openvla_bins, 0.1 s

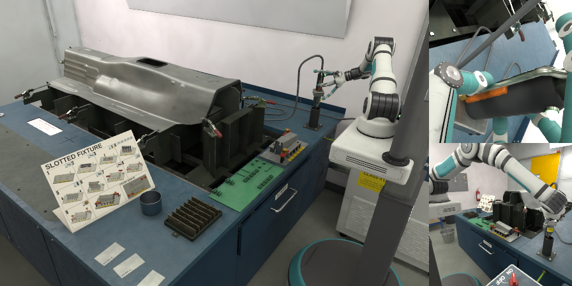R 646 -363 2020, -85 18 50, 38 -46 81, 40, tips 0 -27 145, 89 -29 145, 17 22 146, -17 23 145, -89 -29 145. Base. Camera 996, 0 -87 -50

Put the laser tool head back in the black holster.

128 132 130 128 128 128 40 128 128 128 128 128 128 128 128 128 128 128 128 128 128 128 128 128 128
